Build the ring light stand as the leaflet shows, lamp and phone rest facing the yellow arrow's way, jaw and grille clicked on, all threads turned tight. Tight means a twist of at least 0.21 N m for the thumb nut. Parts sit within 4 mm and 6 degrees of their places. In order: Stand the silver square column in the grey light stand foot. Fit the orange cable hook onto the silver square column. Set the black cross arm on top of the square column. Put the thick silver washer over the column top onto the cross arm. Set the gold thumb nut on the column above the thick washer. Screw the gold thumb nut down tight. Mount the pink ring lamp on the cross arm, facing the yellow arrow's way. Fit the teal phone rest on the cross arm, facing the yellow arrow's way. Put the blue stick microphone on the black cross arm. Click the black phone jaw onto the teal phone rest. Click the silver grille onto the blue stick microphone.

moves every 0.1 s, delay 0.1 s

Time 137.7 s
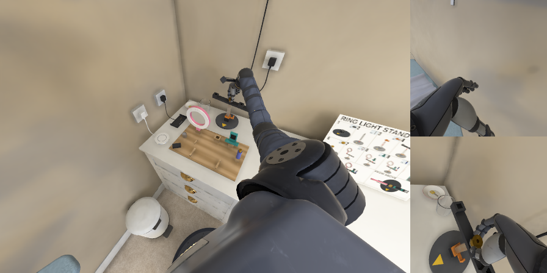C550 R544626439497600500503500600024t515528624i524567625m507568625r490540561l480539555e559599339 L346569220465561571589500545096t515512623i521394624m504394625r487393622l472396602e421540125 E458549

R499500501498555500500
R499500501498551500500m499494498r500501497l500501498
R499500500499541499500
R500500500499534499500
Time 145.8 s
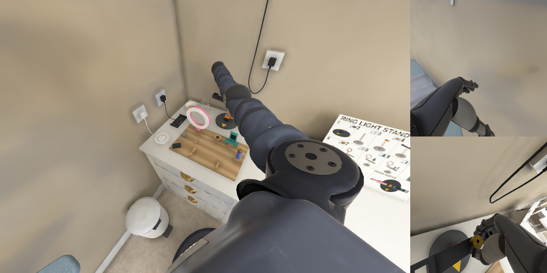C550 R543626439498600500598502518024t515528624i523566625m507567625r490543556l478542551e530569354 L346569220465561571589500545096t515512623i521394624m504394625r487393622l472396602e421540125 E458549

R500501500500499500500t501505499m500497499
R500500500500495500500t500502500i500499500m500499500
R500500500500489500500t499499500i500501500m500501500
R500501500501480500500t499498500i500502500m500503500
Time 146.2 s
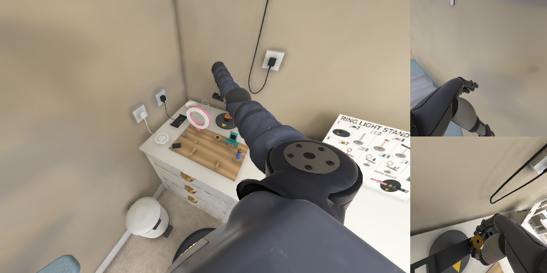C550 R543626439498600500598502522025t515527624i523566626m506567625r490543556l478542551e531573353 L346569220465561571589500545096t515512623i521394624m504394625r487393622l472396602e421540125 E458549

R500501499501472500500t499497500i500504500m500504500
R501500499501469500500
R501499500501464500500m500501500
R501500500501455500500t500499500m500499500
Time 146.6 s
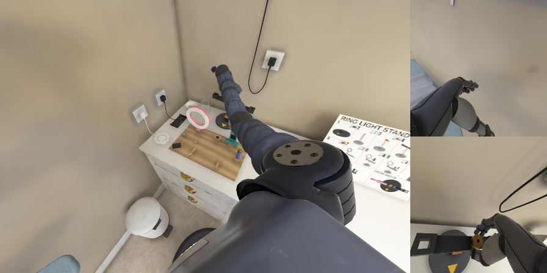C550 R543626439498600500582501557031t515524625i523570626m506571626r490543556l478542551e538592346 L346569220465561571589500545096t515512623i521394624m504394625r487393622l472396602e421540125 E458549

R501500500501448500500r500498503l501498503
R501500500502446500500r501497504l500499503
R501499500502447501500r500500505l500499504
R501499500501448501500r500500503
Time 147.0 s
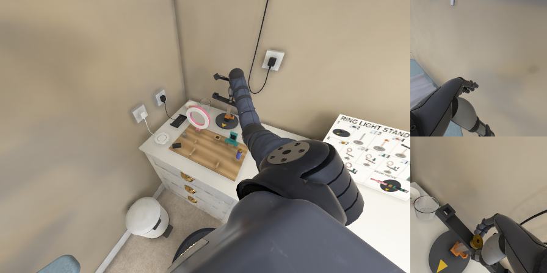C550 R543626439498600500531500595032t515523625i523570626m506570626r490542558l478541553e552601339 L346569220465561571589500545096t515512623i521394624m504394625r487393622l472396602e421540125 E458549

R501500501501450501500r500500502
R499499501501452501500r500500502l500500502e516469515
R499499501501456501500t500505500i500495500m500495500r500499504l501499504
R502499501501469501500t501504499i500497499m500498499l501499503e500467517
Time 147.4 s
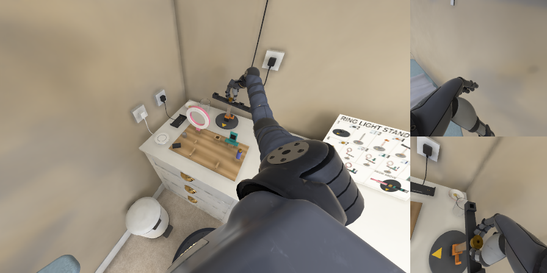C550 R543626439499600500446499584032t515523625i523570626m506570626r490541562l478540556e561593342 L346569220465561571589500545096t515512623i521394624m504394625r487393622l472396602e421540125 E458549

R501500500501483502500t501509498i500495499m500496498r500499500l501499500
R501500500500498501500t501511497i500495499m500495498r500500497l501500497
R500499499499511500500t500510498
R499500499499526500500m500494499r500500497l501501497e504529484
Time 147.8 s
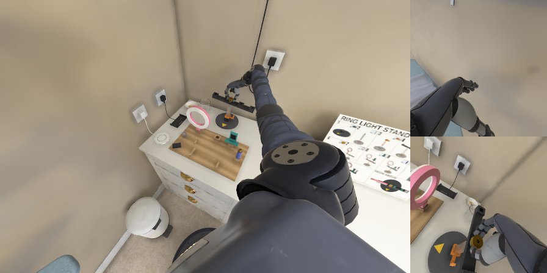C550 R544626439497600501425497566024t516528624i524566625m506568625r490540564l479539558e561584347 L346569220465561571589500545096t515512623i521394624m504394625r487393622l472396602e421540125 E458549

R499500500499539500500t501510498i499496499r500500497e493537481
R501500500499546500500i499496499m500493498l500500498e486533483
R500500500499550500500r500501497l500500498
R500500500498552500500
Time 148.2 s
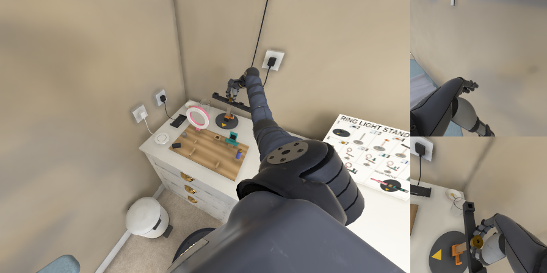C550 R543626439497600501468499595023t515528624i524565625m506568625r490540560l479540555e559598340 L346569220465561571589500545096t515512623i521394624m504394625r487393622l472396602e421540125 E458549

R500500500498553500500r500501498l500501498
R499500500498554499500
R499500500498555499500r500501498l500501498
R499500500498550499500
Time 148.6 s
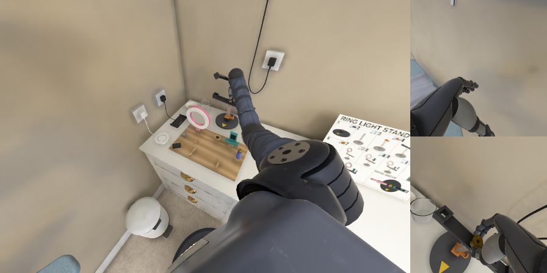C550 R543626439497600501547501589023t515528624i524565625m506567625r490541558l479541552e548600340 L346569220465561571589500545096t515512623i521394624m504394625r487393622l472396602e421540125 E458549

R500500500498540499500
R500500500499533499500r499502499l500501500
R500500500499530499500
R500500500499523499500
